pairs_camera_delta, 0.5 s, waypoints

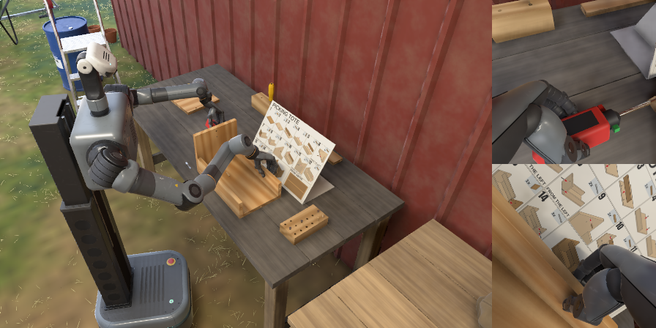R 89 40 1771, 17 87 47, 82 -38 42, 11, tips 16 33 123, 25 61 125, 6 61 124, -14 61 121. L -158 -195 2057, -7 99 8, -76 0 -65, 35, tips 17 -20 124, 26 -71 124, 6 -71 125, -15 -71 121. Base. Camera 2048, -1 -76 -66

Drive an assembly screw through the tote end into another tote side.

R: position x=-2 y=-1 z=+2 rotation rx=+0.1 ry=+0.0 rz=+0.0 grip=-11 thumb thumb_x=+10 thumb_y=+49 thumb_z=-32 index index_x=-3 index_y=-32 index_z=-17 middle middle_x=+0 middle_y=-16 middle_z=-8 ring ring_x=+1 ring_y=-11 ring_z=-5 | L: position x=+3 y=+2 z=-4 rotation rx=+0.0 ry=+0.7 rz=-0.3 grip=-15 thumb thumb_x=+8 thumb_y=-53 thumb_z=-27 index index_x=-2 index_y=+31 index_z=-12 middle middle_x=+1 middle_y=+19 middle_z=-7 ring ring_x=-3 ring_y=+5 ring_z=-1
